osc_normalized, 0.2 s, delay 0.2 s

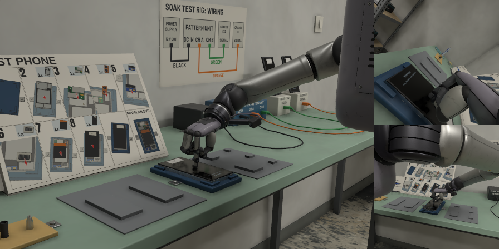R 478 -34 32, -4 31 -95, -1 95 31, 0, tips 18 37 67, 14 40 104, 5 37 63, -8 34 55. Base. Camera -155 598 310, 71 -68 -21, -69 -73 2

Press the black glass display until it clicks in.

[0.020, 0.007, 0.116, 0.024, -0.011, -0.003, 1.00, 0.000, 0.000, 0.000, 0.000, 0.000, 0.000, 0.000, 0.000, 0.000, 0.000, 0.000, 0.000, 0.000, 0.000, 0.000]
